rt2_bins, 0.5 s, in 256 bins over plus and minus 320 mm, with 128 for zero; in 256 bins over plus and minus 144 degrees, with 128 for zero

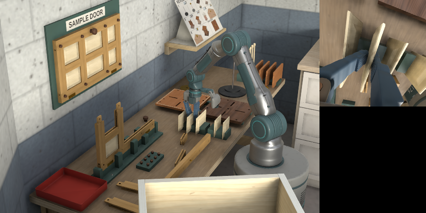R 495 -240 71, 0 0 -100, -100 3 0, 13. Base. Camera -448 2036 1310, 41 -81 -43, -89 -45 0

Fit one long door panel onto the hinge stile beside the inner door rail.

0 130 130 160 128 128 128 254 128 128 128
